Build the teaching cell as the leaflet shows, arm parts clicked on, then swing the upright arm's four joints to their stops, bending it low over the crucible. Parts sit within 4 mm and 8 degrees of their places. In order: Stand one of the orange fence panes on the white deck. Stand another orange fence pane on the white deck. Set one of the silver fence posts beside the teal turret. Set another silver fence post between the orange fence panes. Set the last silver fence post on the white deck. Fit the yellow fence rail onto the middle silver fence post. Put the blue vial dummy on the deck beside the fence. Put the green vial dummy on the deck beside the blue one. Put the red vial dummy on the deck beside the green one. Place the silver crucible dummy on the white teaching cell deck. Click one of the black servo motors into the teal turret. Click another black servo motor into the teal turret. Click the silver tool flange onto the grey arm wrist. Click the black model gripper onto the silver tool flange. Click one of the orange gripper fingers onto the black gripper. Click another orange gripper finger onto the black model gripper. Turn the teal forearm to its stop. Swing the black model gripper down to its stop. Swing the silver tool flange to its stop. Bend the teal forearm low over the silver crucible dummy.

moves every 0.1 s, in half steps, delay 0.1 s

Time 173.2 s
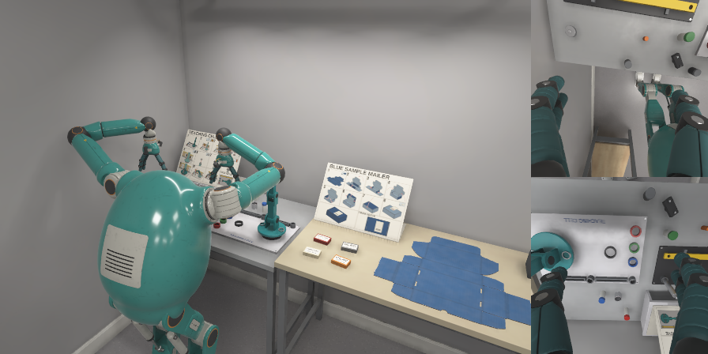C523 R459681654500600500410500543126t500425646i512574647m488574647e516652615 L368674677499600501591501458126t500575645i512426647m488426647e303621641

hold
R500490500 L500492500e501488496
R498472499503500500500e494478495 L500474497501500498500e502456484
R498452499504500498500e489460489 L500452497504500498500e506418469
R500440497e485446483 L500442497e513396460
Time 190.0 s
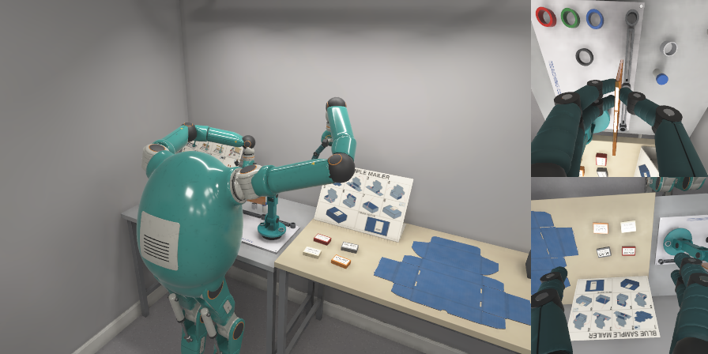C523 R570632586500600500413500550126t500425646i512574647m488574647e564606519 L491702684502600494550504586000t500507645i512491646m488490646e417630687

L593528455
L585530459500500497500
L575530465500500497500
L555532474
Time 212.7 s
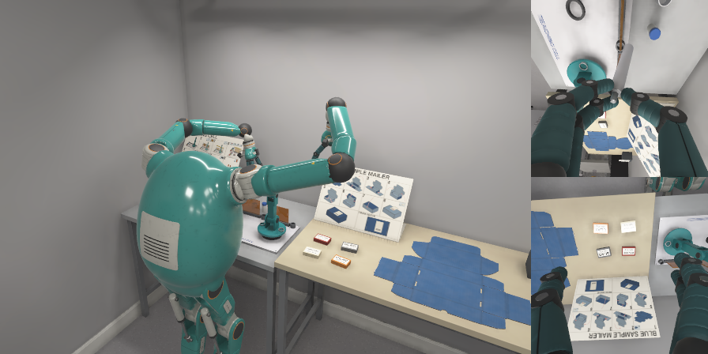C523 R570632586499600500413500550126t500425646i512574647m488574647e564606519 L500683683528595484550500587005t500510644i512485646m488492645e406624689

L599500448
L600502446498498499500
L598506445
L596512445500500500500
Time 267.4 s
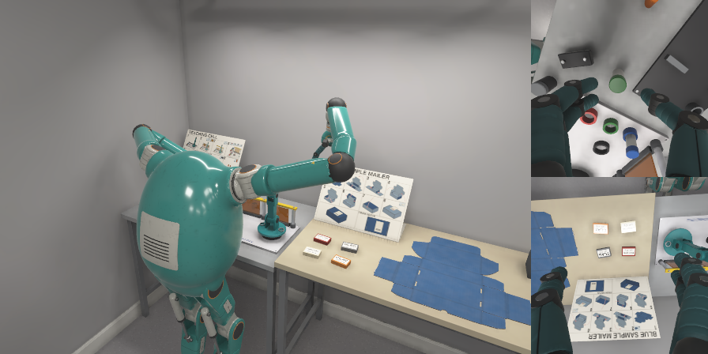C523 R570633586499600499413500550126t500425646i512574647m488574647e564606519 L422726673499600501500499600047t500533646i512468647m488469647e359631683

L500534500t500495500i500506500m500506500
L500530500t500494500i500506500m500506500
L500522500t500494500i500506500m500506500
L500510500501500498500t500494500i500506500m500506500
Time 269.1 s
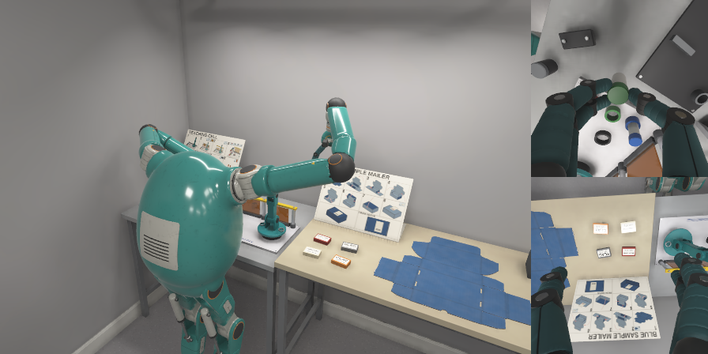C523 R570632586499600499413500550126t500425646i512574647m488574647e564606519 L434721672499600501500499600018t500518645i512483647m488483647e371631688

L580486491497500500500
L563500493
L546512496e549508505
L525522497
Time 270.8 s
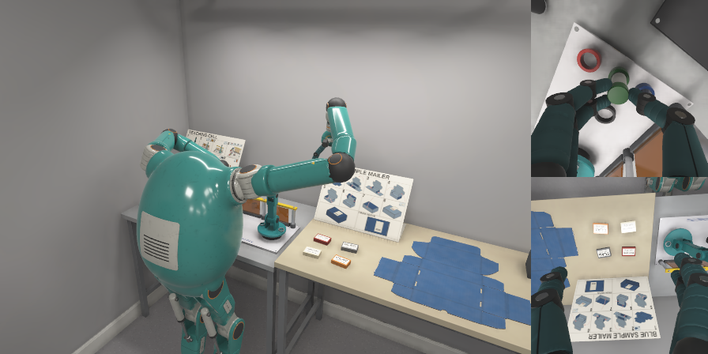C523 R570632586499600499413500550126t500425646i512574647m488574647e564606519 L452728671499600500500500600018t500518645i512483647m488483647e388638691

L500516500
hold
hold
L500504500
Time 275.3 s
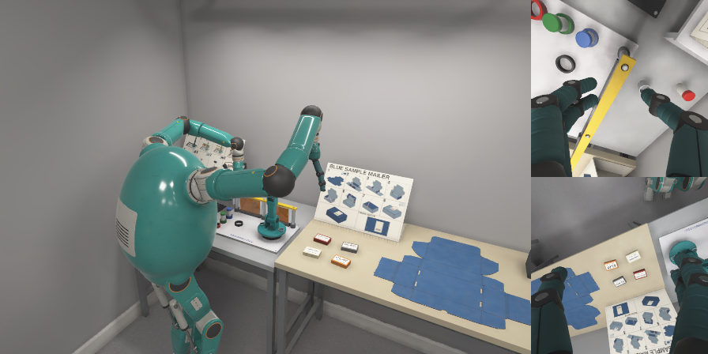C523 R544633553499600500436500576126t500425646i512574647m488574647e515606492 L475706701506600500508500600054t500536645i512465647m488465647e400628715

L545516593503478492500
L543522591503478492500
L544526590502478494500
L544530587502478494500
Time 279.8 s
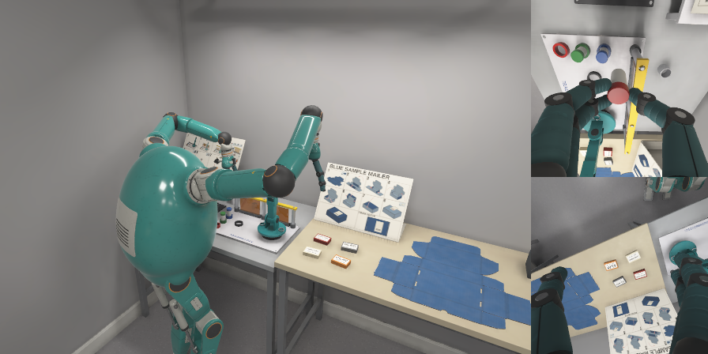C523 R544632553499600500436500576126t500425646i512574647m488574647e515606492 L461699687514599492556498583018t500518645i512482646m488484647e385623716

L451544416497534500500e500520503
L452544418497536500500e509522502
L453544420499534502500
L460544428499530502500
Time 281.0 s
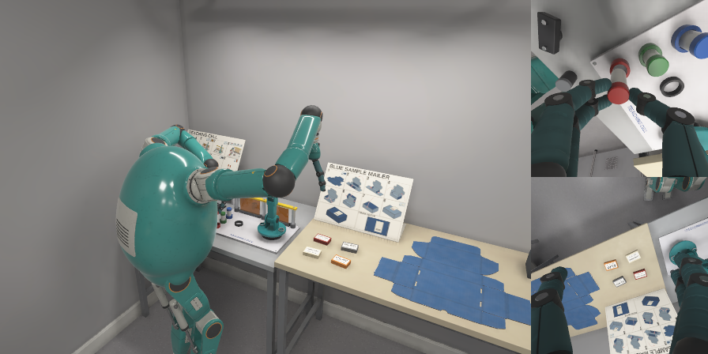C523 R544632553499600500436500576126t500425646i512574647m488574647e515606492 L446723659508599485587500550018t500518645i512482646m488484647e391639717

hold
L503506500507500501500
L504512498512500501500
L504516498
L503518500503500500500
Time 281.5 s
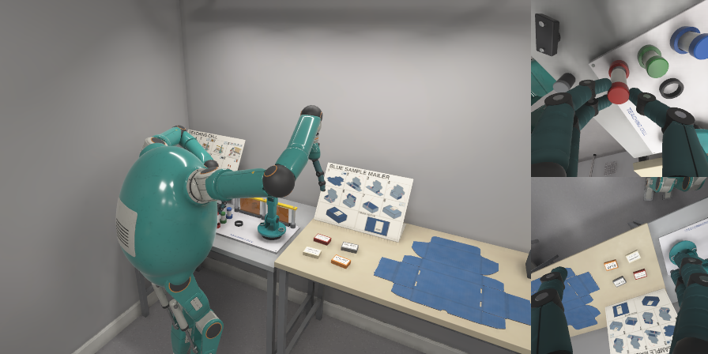C523 R544633553499600500436500576126t500425646i512574647m488574647e515606492 L446724659507599490587499550018t500518645i512482646m488484647e395641716

L500518500e507506498
L500516500
L500516500
L500516500
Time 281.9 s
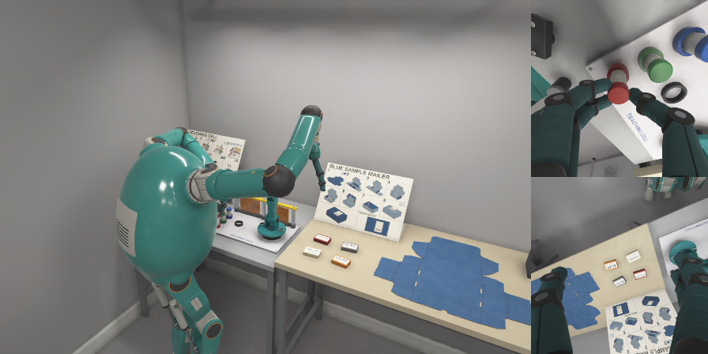C523 R544632553499600500436500576126t500425646i512574647m488574647e515606492 L446728659508599491587498550018t500518645i512482646m488484647e396642716

L500510500
L500504500
hold
hold
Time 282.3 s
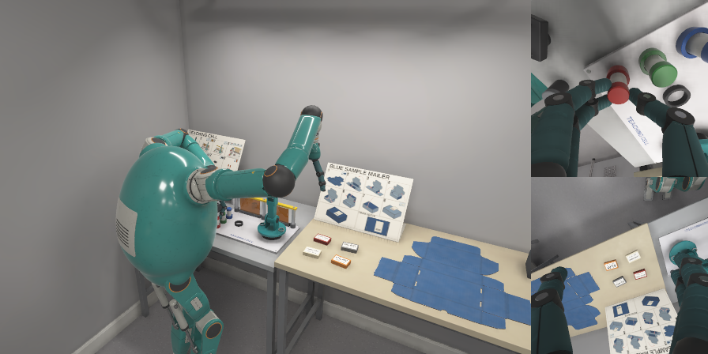C523 R544633553499600500436500576126t500425646i512574647m488574647e515606492 L446730659508599491587498550018t500518645i512482646m488484647e396644716

Lt500495499i500504499m500505499
L500498500t500499500i500501500m500501500
L500496500t500501500i500498500m500498500
L500492500t500502500i500497500m500497500
L500476500t500504500i500496500m500496500
L502460504t500508500i500492500m500490500
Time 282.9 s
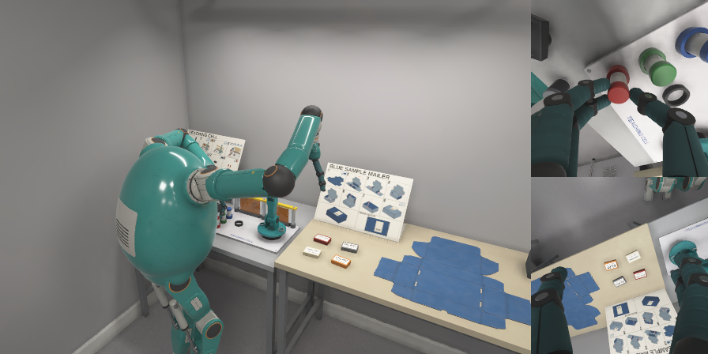C523 R544633553499600500436500576126t500425646i512574647m488574647e515606492 L446729659508599491587498550023t500521646i512480647m488482647e395643716

L510452513502496501500t500516500i500485500m500483500
L522450527503494502500t500515500i500485500m500483500
L539452548503494502500m500488499
L552454563503492502500e504456498
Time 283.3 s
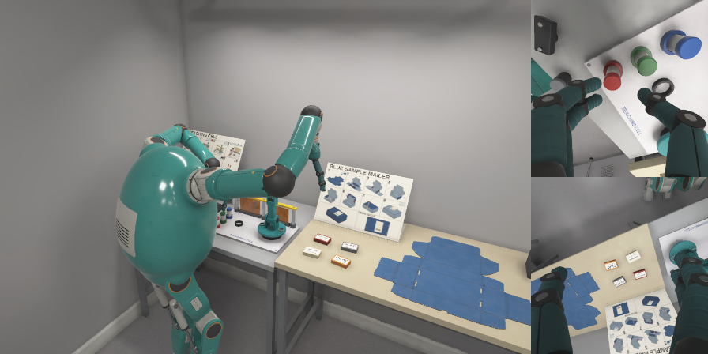C523 R544632553499600500436500576126t500425646i512574647m488574647e515606492 L450718663507599492585498552053t500536646i512466647m488466647e395635716

L560458572503492502500
L564462575503492502500
L564468575505492504500
L565472576505492504500
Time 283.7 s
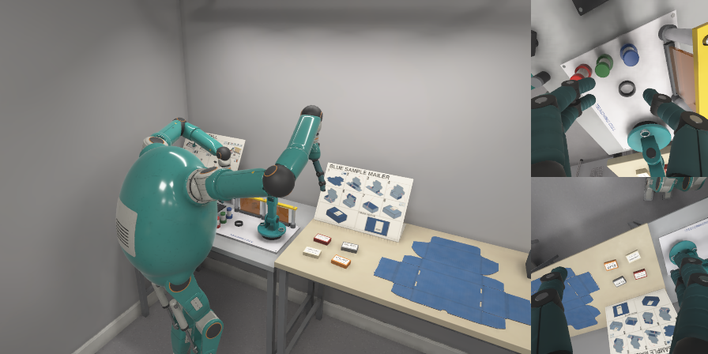C523 R544633553499600500436500576126t500425646i512574647m488574647e515606492 L461710677506600494582498557059t500538646i512463647m488462647e396630716

L567478577503492502500
L567484580503490502500
L567494580503490502500e546500490
L566506579506492502500
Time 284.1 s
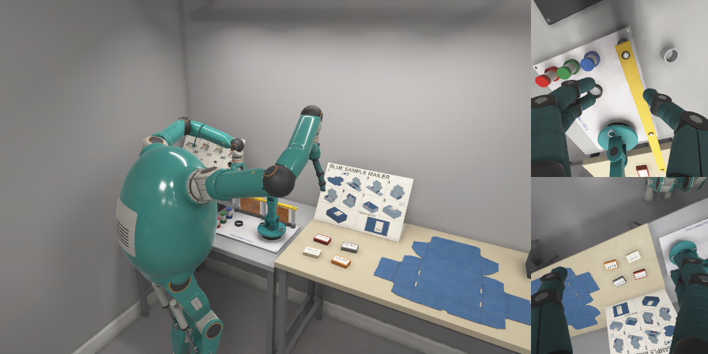C523 R544632553499600500436500576126t500425646i512574647m488574647e515606492 L477705696503600497578499563059t500538646i512463647m488462647e406629714

L560528572506492502500
L553546562504492501500
L539564545503492502500
L525570530504492501500
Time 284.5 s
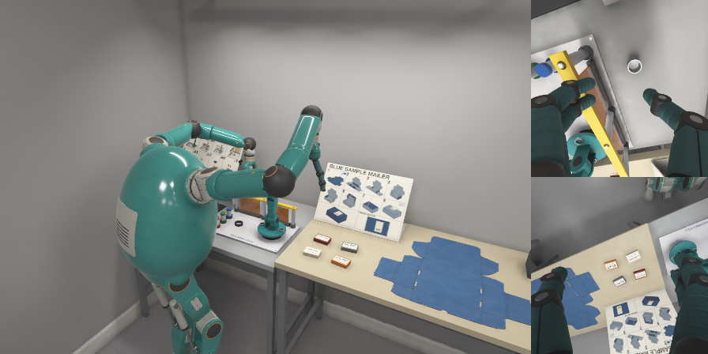C523 R544632553499600500436500576126t500425646i512574647m488574647e515606492 L488712711501600500574499567059t500538646i512463647m488462647e417636710

L513566515504494501500
L507552508503496500500
L503542502
L502534501502498501500
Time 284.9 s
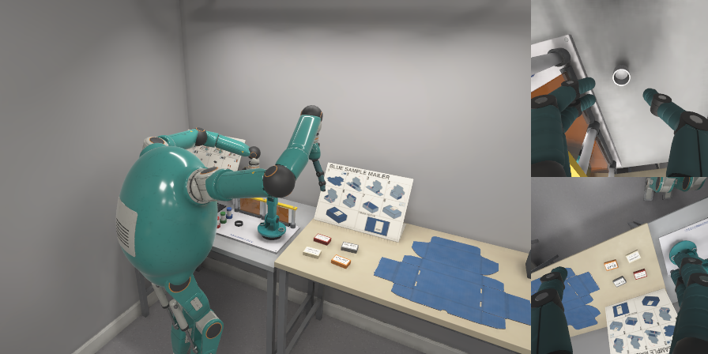C523 R544632553499600500436500576126t500425646i512574647m488574647e515606492 L491725714500600502571499570059t500538646i512463647m488462647e421643708

L500520500
L500506500
hold
hold
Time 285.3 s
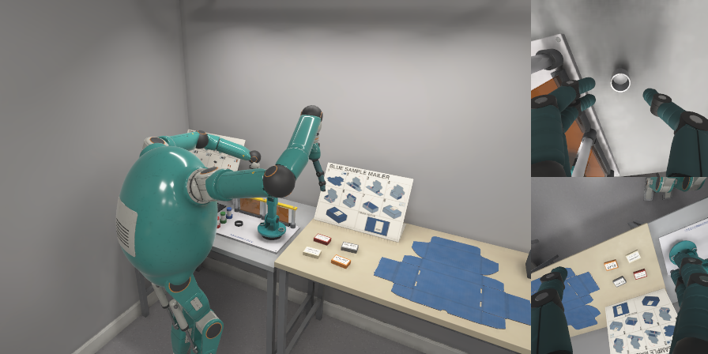C523 R544632553499600500436500576126t500425646i512574647m488574647e515606492 L491728714499600502571499571059t500538646i512463647m488462647e422644707

L503514502498500499500t500495500i500505500m500505500
L506530505
L505540504t500495500i500505500m500505500
L502540501t500494500i500505500m500505500
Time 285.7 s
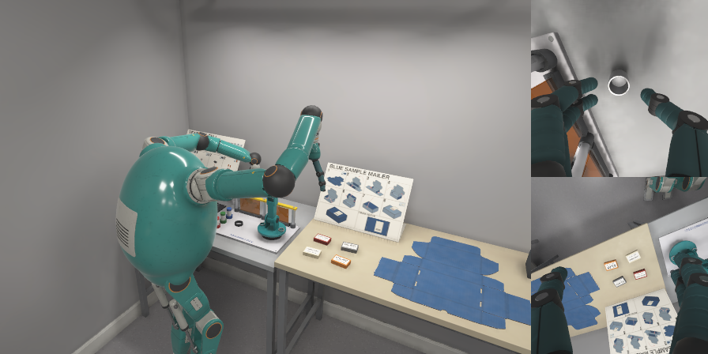C523 R544633553499600500436500576126t500425646i512574647m488574647e515606492 L492734715499600502571499570050t500534646i512467647m488466647e424648706

L500534500t500494500i500505500m500505500
L498526499t500494500i500506500m500505500
L500514500t500494500i500506500m500505500
Lt500494500i500506500m500505500
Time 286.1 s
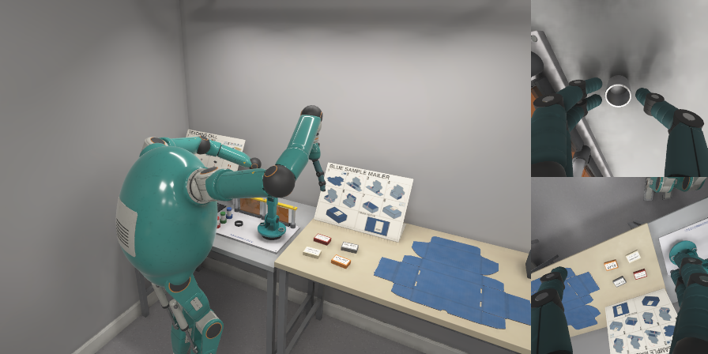C523 R544632553499600500436500576126t500425646i512574647m488574647e515606492 L492739715499600502571499570040t500528646i512472647m488471647e424651705

Lt500494500i500506500m500505500
Lt500494500i500506500m500505500
Lt500494500i500506500m500505500
Lt500499500i500501500m500505500
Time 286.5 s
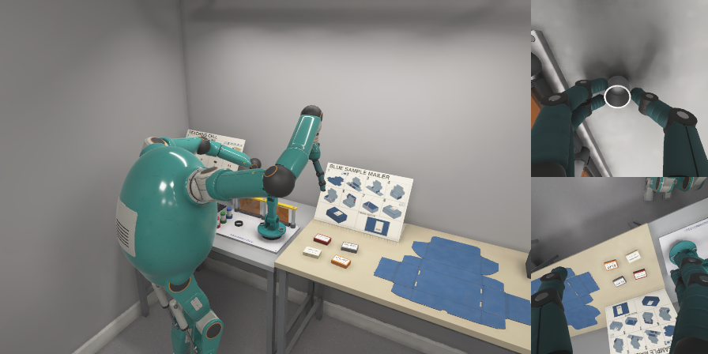C523 R544632553499600500436500576126t500425646i512574647m488574647e515606492 L492739715500600502571499570026t500521646i512478647m488477647e424651704

L500496500m500505500
L500482500t500494498i500505498m500502499
L501464498t500489496i500508497m500504498
L502450494500502500500
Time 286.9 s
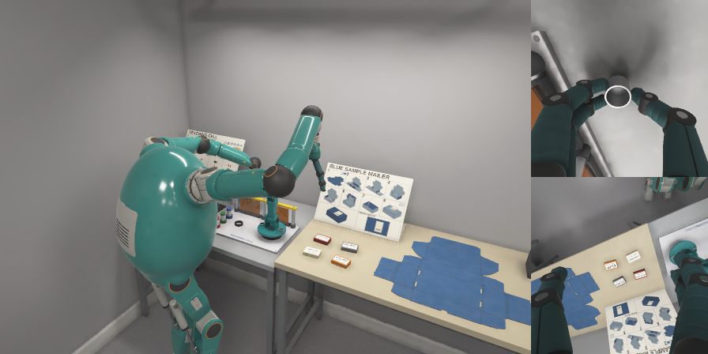C523 R544633553499600500436500576126t500425646i512574647m488574647e515606492 L492737715500600502571499570025t500521646i512479647m488478647e424650705

L503442490500504500500i500507498m500505498
L507428485499506502500
L508416481499506502500m500506498
L507416478499506502500i500508498
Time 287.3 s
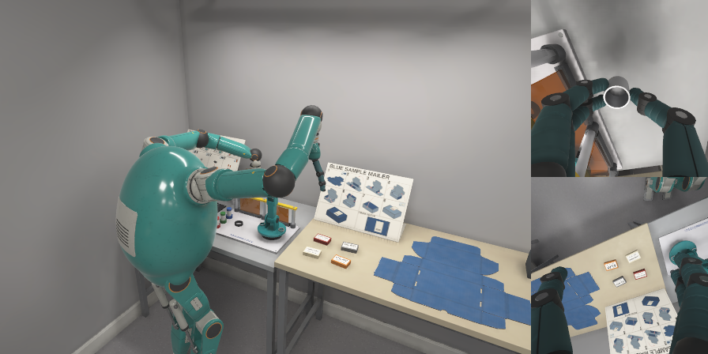C523 R544632553499600500436500576126t500425646i512574647m488574647e515606492 L493723712499600502573499568024t500520645i512479647m488478646e423643707

L505424481499506502500
L505436484499506502500t500491497
L506446489
L504456488499504502500
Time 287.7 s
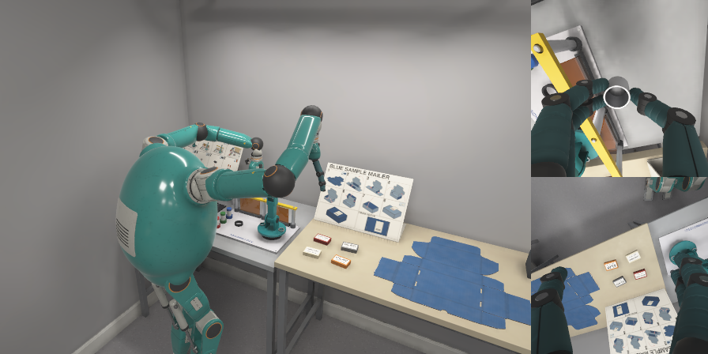C523 R544633553499600500436500576126t500425646i512574647m488574647e515606492 L494706708499600501576500565024t500520645i512479647m488478646e422633708

L503464490
L502478494
hold
hold
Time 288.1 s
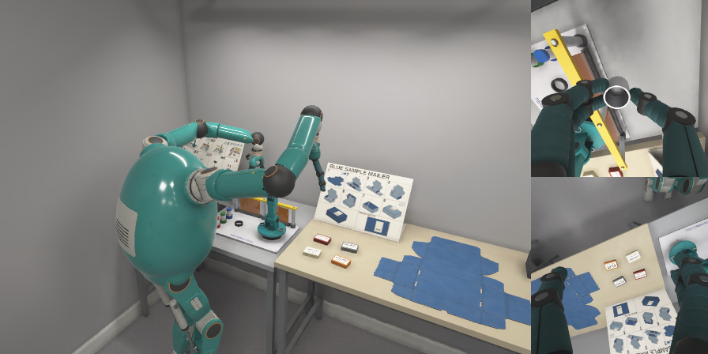C523 R544633553499600500436500576126t500425646i512574647m488574647e515606492 L495701707498600501577501564024t500520645i512479647m488478646e423630707

hold
B500498501
B498495504
B495490508
B492485513
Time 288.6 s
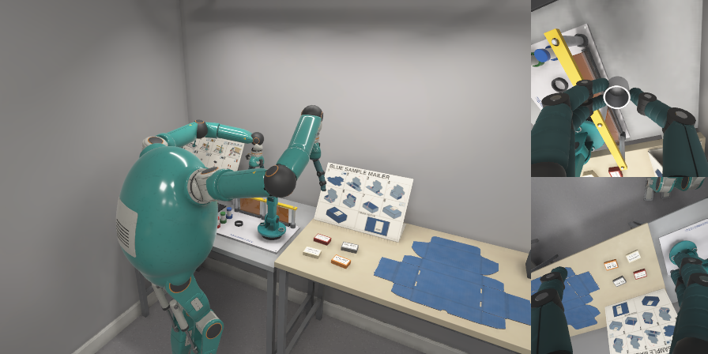C523 R544632553499600499435500576126t500425646i512574647m488574647e516606492 L495701706498600500576501565024t500520645i512479647m488478646e422630707

B489481517
B487476521
B485472524
B484469526
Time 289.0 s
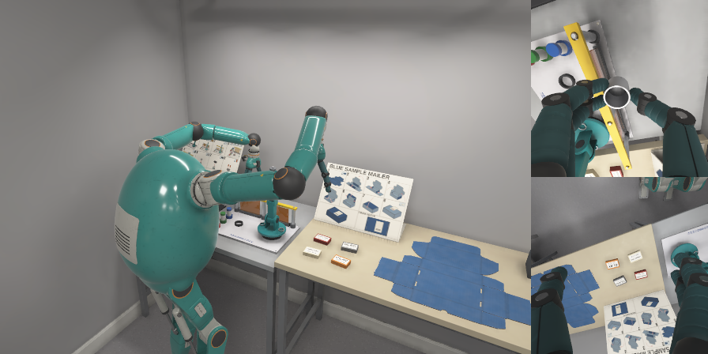C523 R548632550499600499431500572126t500425646i512574647m488574647e522606488 L490701700498600500572501569024t500520645i512479647m488478646e418630698

B482466528
B481464530
B481463532
B481463532
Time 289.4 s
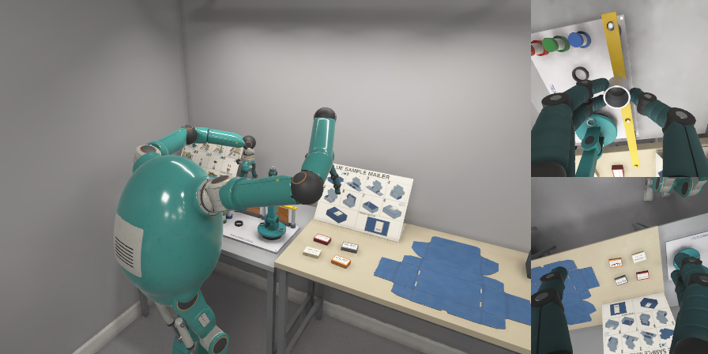C523 R555632545499600499424500565126t500425646i512574647m488574647e537606480 L483701688498600500565501576024t500520645i512479647m488478646e411630677

L502500501 B481463532
B481463531
B482465530
B483467528
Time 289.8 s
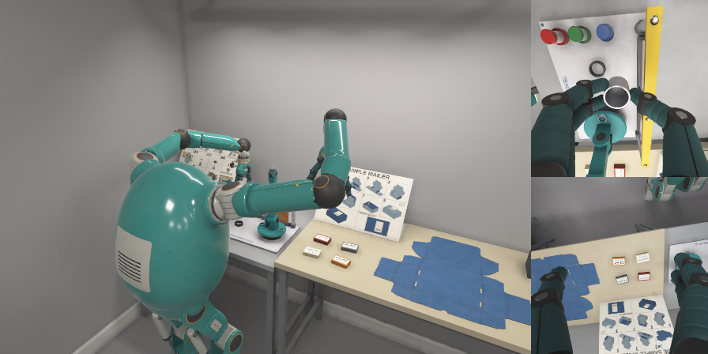C523 R563633540499600499418500558126t500425646i512574647m488574647e551606474 L477701677498600500558501582024t500520645i512479647m488478646e407630659

B484470526
B486474522
B488478519
B491483515
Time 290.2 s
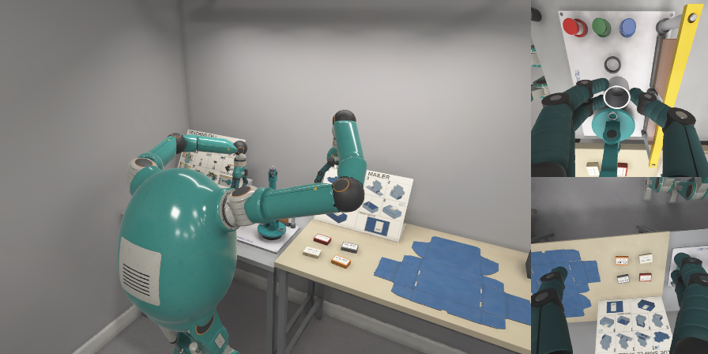C523 R569633538499600499414500552126t500425646i512574647m488574647e561606471 L474701668498600500552501585024t500520645i512479647m488478646e405630645

B493487511
B496492507
hold
hold
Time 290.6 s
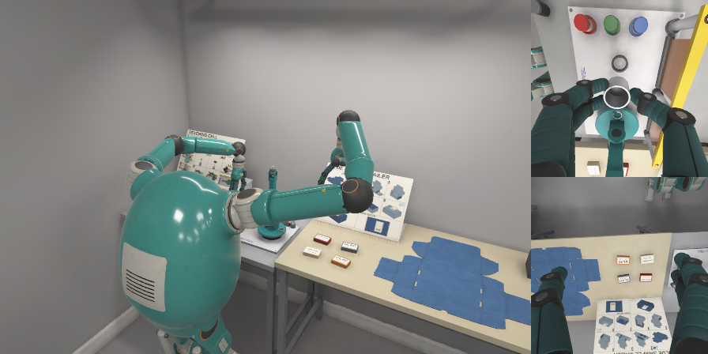C523 R571633537499600499413500550126t500425646i512574647m488574647e564606470 L473701665498600500550501587024t500520645i512479647m488478646e404630641

L499504502
L500520500
L500538500
L500556500
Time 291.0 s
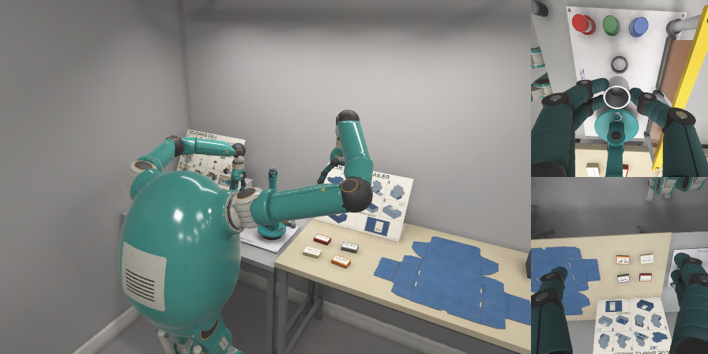C523 R571633538499600499413500550126t500425646i512574647m488574647e564606470 L473705665498600500550501587024t500520645i512479647m488478646e405632641

L499566502
L499574502
L499574502
L499566502
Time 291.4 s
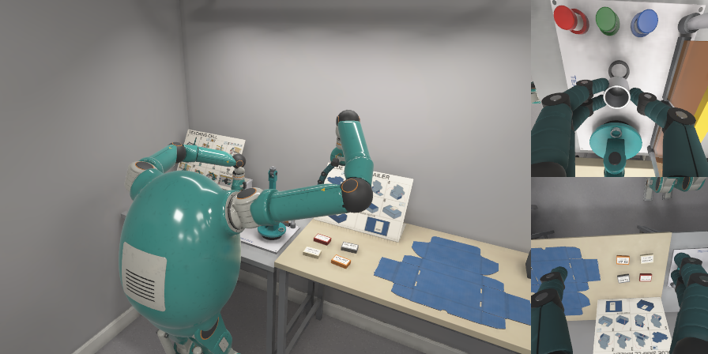C523 R571633538499600499413500550126t500425646i512574647m488574647e564606470 L472720665498600500550501586024t500520645i512479647m488478646e407641640

L500552500
L500540500
L500532500t500490497i500509497m500507498
L500518500
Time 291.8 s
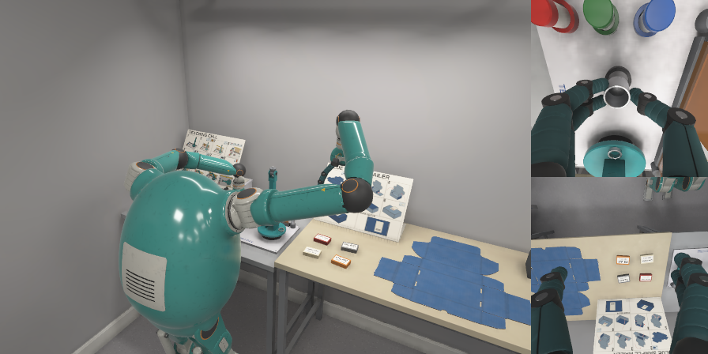C523 R571632538499600499413500550126t500425646i512574647m488574647e564606470 L472730666498600500550501586024t500520645i512479647m488478646e408646640

hold
Li500509498
hold
L499502502
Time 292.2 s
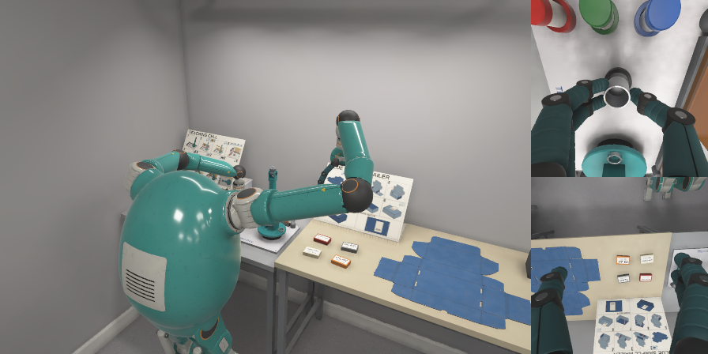C523 R571632538499600499413500550126t500425646i512574647m488574647e564606470 L472730666498600500550501586024t500520646i512479647m488478646e408647639

L499506502501500498500t500489496m500508498
L500510500502500497500i500510497
L500512500
L500514500
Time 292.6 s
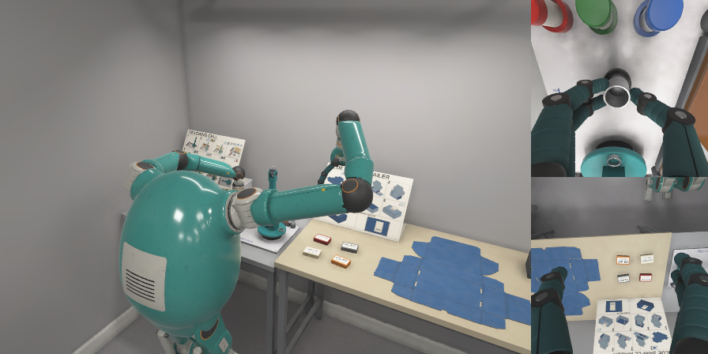C523 R571633538499600499413500550126t500425646i512574647m488574647e564606470 L472732666499600501550499586024t500519645i512479647m488478646e408647640

L501514498
L501514498
L500514500
L500514500
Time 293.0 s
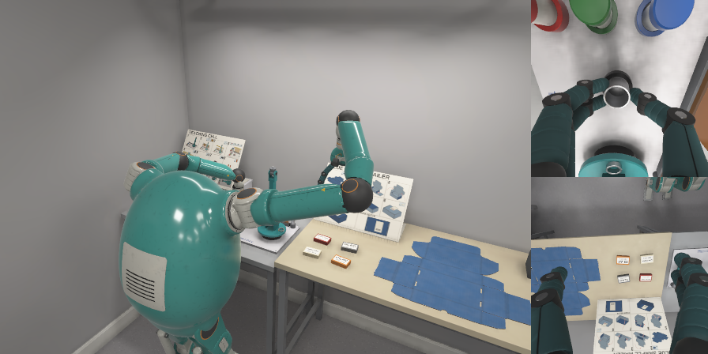C523 R571633538499600499413500550126t500425646i512574647m488574647e564606470 L472735666499600501550499586024t500519645i512479647m488478646e408649639

L500508500
hold
hold
Lt500494499i500505499m500504499
Lt500499500i500501500m500501500
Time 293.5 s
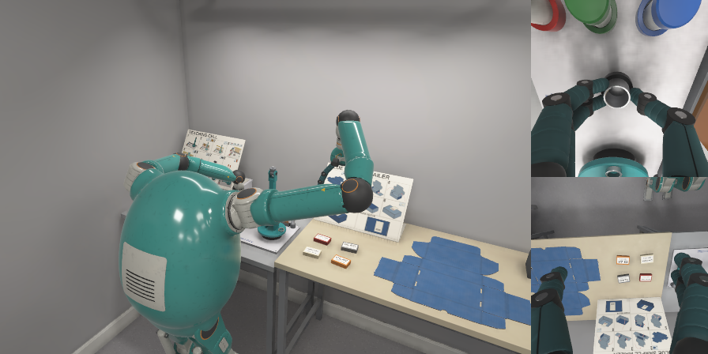C523 R571633538499600499413500550126t500425646i512574647m488574647e564606470 L472736666499600501551499586024t500519645i512480647m488478646e409650639

L500498500t500501500i500498500m500498500
L500492500t500503500i500497500m500497500
L500476500t500504500i500496500m500496500
L497456500t500509500i500492500m500492500
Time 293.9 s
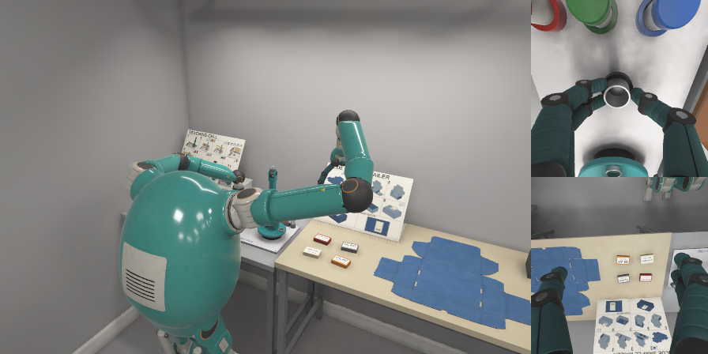C523 R571633538499600499413500550126t500425646i512574647m488574647e564606470 L472735666499600501550499586029t500522646i512477647m488476646e408649639

L486444502498500499500t500513499i500489499m500488500
L466440501m500492500
L436448504498500499500
L411458507498500496500
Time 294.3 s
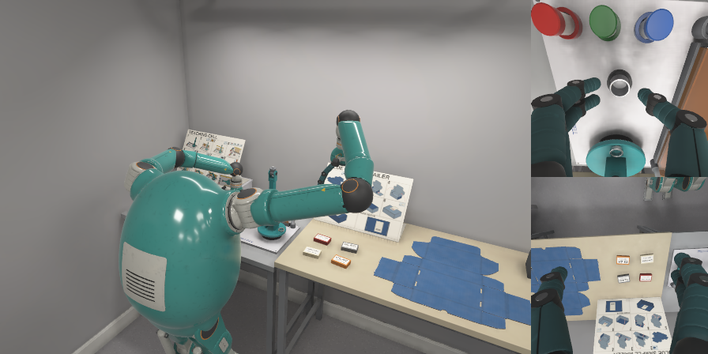C523 R571633538499600499413500550126t500425646i512574647m488574647e564606470 L467723666500600501550499586051t500534645i512467646m488466646e398641642

L395474508i500499500
L391486507497500498500
L390496505497500498500e403476485
L390500505
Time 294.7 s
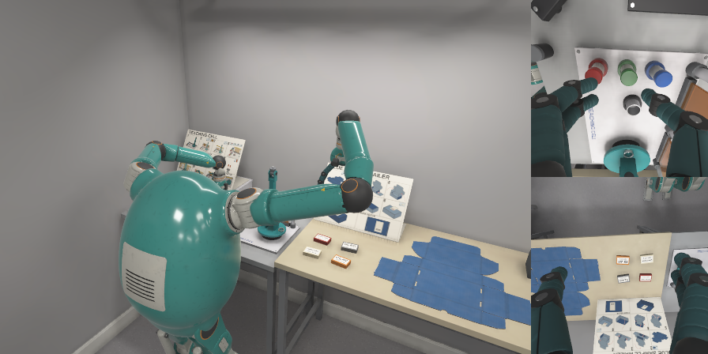C523 R571632538499600499413500550126t500425646i512574647m488574647e564606470 L448719667502600500550499586053t500536645i512466646m488466646e381637641

L391502507497500498500
L391504507
L390502508498500496500
L390502508
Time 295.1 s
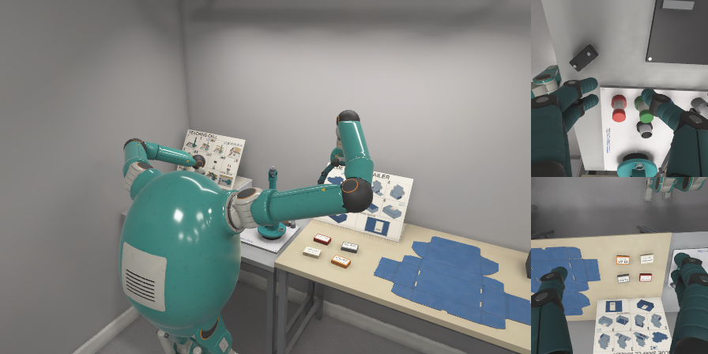C523 R571633538499600499413500550126t500425646i512574647m488574647e564606470 L424719668504600498550500587053t500536645i512466646m488466646e361632635

L391502507498500499500
L392502505497500498500
L391502507
L393502508500500497500
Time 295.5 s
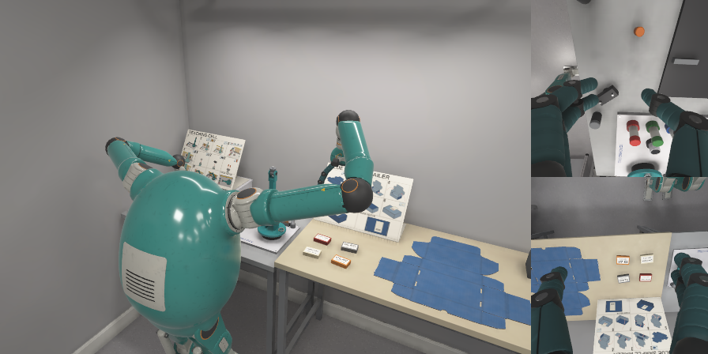C523 R571633538499600499413500550126t500425646i512574647m488574647e564606470 L397719669507600496550500587053t500536645i512466646m488466646e343627624

L400506508500500497500
L412512505
L431518505498500499500
L452524503
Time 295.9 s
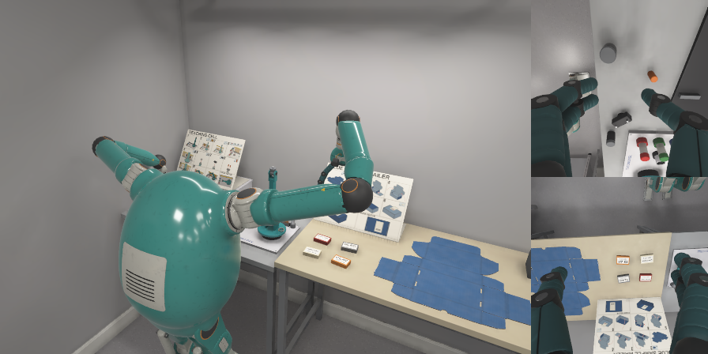C523 R571632537499600499413500550126t500425646i512574647m488574647e564606470 L378720670508600496550499586053t500536645i512466646m488466646e337625619

L473530502498500499500
L490530500
L497520500
hold
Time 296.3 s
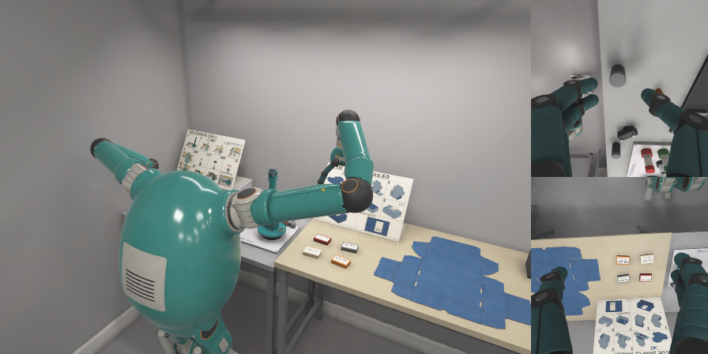C523 R571633538499600499413500550126t500425646i512574647m488574647e564606470 L371726670509599495550500586053t500536645i512466646m488466646e336627619

hold
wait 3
L501500498
hold
hold
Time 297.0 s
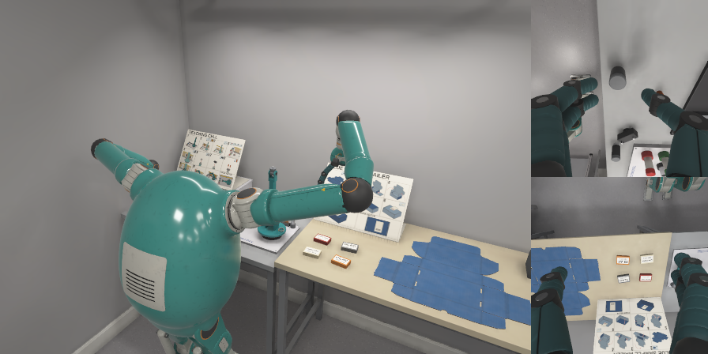C523 R571633538499600499413500550126t500425646i512574647m488574647e564606470 L371727670509599495550500586053t500536645i512466646m488466646e336628619

hold
L498514499t500495500i500505500m500505500e505498504
L498528499
L500536500m500505500
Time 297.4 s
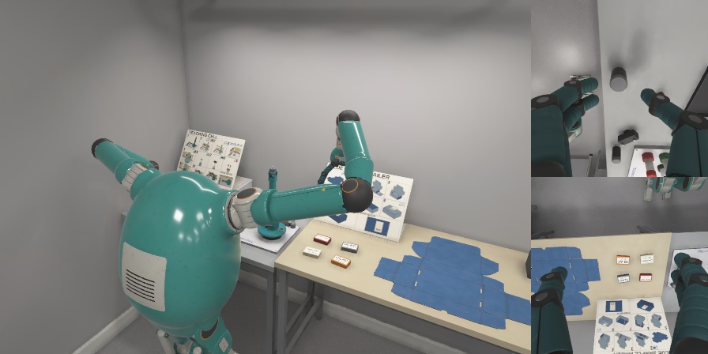C523 R571633538499600499413500550126t500425646i512574647m488574647e564606470 L371730670509599495550500586047t500533645i512469646m488469647e337628620

L500538500t500495500i500504500m500505500
L500534500i500504500m500505500
L500524500t500496500i500504500m500505500
L500512500t500496500i500504500m500505500
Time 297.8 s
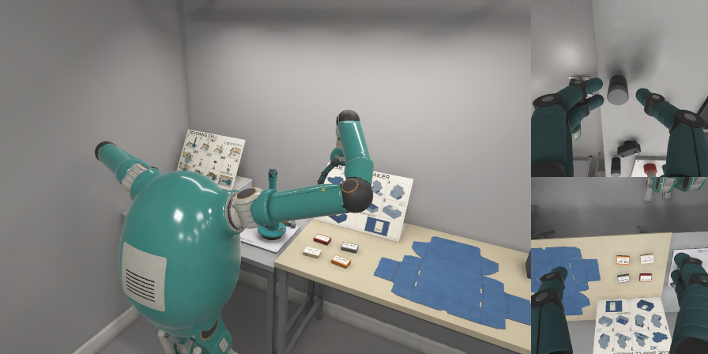C523 R571632538499600499413500550126t500425646i512574647m488574647e564606470 L371736670509599495550500586039t500528645i512472646m488474647e338631621

Lt500496500i500504500m500505500
Lt500496500i500504500m500505500
Lt500496500i500504500m500505500
Lt500496500i500504500m500505500
